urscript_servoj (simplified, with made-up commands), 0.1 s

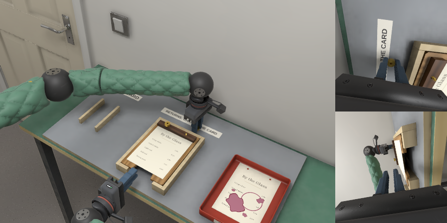R joints 91 48 -112 141 -19 -75 13, 657 -70 93, 94 34 -4, -4 -1 -100, 13. L joints 86 14 -81 61 82 -95 149, 989 11 28, 0 0 -100, -97 -24 0, 19. Torso joints 574. Base. Camera 331 -679 1026, 43 57 -69, 80 -60 0
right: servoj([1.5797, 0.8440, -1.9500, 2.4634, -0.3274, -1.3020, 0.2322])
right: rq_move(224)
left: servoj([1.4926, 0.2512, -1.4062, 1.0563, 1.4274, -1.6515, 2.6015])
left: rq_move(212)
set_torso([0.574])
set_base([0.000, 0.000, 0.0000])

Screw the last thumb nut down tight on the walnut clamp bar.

left: servoj([1.4948, 0.2516, -1.4049, 1.0574, 1.4284, -1.6543, 2.6021])
left: rq_move(255)
set_base([0.000, 0.000, -0.0001])
